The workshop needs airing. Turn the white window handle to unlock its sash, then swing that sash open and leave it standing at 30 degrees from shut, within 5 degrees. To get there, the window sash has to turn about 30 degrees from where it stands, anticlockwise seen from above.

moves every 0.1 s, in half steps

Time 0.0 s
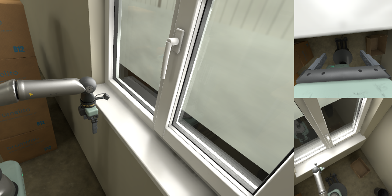C533 R447654412500600500560500420110e369598367

hold
R500496500
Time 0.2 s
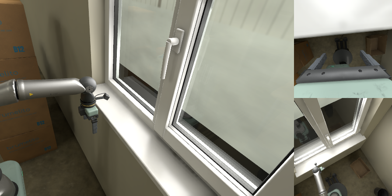C533 R447654412500600500560500420110e369598367

R500488500e500488500
R500478500e500474500
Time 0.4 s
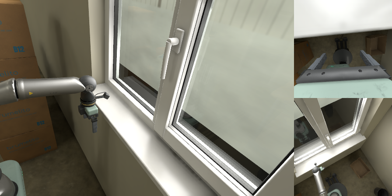C533 R447653413500600500560500420110e369597367

R500468500e500464500
R500458500e500460500
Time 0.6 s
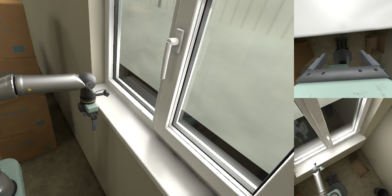C533 R447648413500600500560500420110e369593367

R500448500e500458500
R500450500e500458500
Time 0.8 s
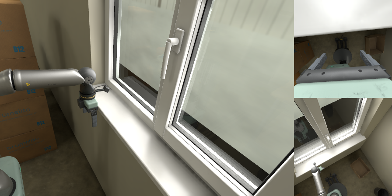C533 R447642412500600500560500420110e369588367

R500454500e500460500
R500462500e500460500
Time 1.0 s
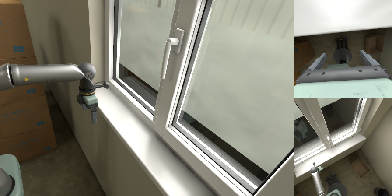C533 R447638412500600500560500420110e369584367

R500462500e500460500
R500460500e500460500
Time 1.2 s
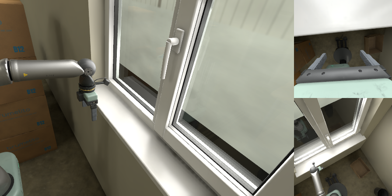C533 R447633412500600500560500420110e369579367

R500458500e500460500
R500462500e500460500
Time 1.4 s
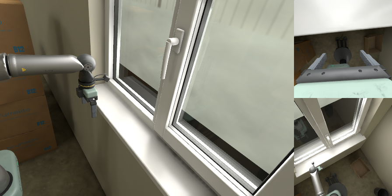C533 R447628412500600500560500420110e369575367

R500462500e500460500
R500462500e500460500
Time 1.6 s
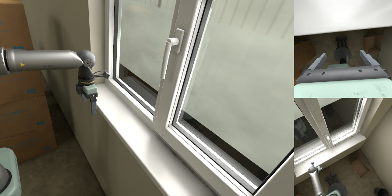C533 R447624412500600500560500420110e369570367

R500462500e500460500
R500460500e500460500
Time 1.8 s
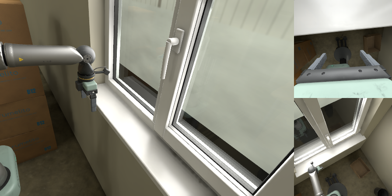C533 R447621412500600500560500420110e369566367

R500460500e500460500
R500462500e500460500
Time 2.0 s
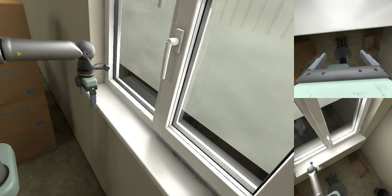C533 R447616412500600500560500420110e369561367

R500462500e500460500
R500464500e500460500
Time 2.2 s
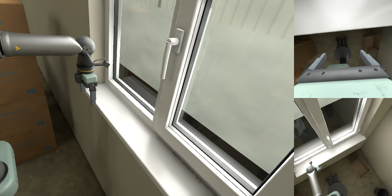C533 R447612412500600500560500420110e369557367

R500474500e500462500
R500486500e500476500
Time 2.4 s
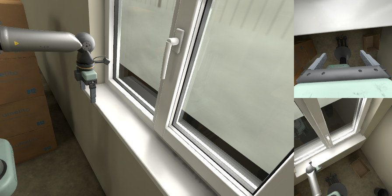C533 R447608412500600500560500420110e369553367

hold
hold
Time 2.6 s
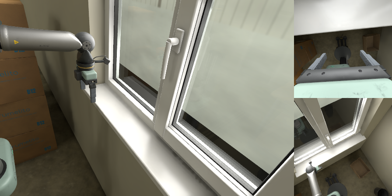C533 R447608412500600500560500420110e369552367

R512484487505500495500
R526466473510500487500
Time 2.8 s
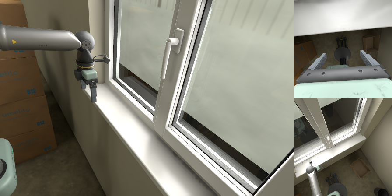C533 R449606411503600503560500420110e368552366

R538448458517500478500
R549436450520500472500
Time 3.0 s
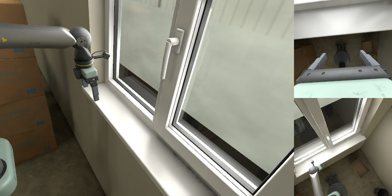C533 R453600406512599510560500420110e365551364

R552430442522500471500
R554430442522500471500
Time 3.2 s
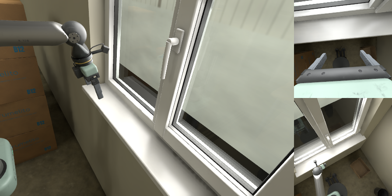C533 R459592399523596518560500420110e362550360

R554430442522500471500
R554430444522500471500
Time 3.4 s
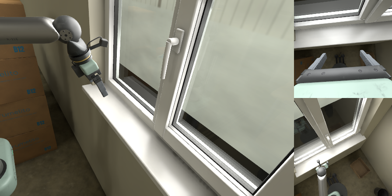C533 R465584393534591526560500420110e360550358

R554428442522500471500
R552426442522500471500
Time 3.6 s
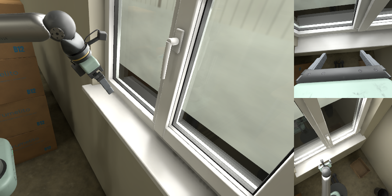C533 R471576386543584533560500420110e359550357

R552426442522500471500
R552428442522500471500
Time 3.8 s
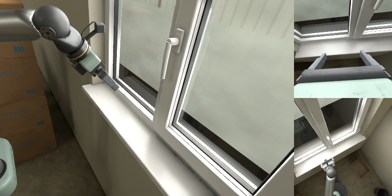C533 R477568380552575540561500420110e359550356

R552428442522500471500
R552426442522500471500
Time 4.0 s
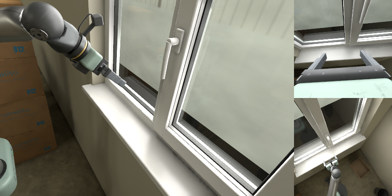C533 R483559373560565546561500421110e361550355

R552424442522500469500
R550428444522500471500
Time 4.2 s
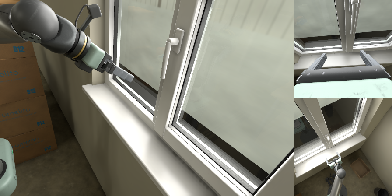C533 R488551367567554551561500421110e365550355

R538442455519502476500
R528460467514502484500
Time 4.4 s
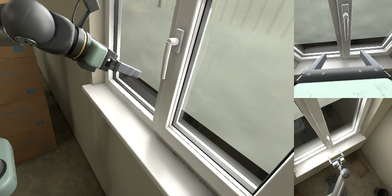C533 R491546363570547553560500420110e368551354

R514478484507500491500
hold
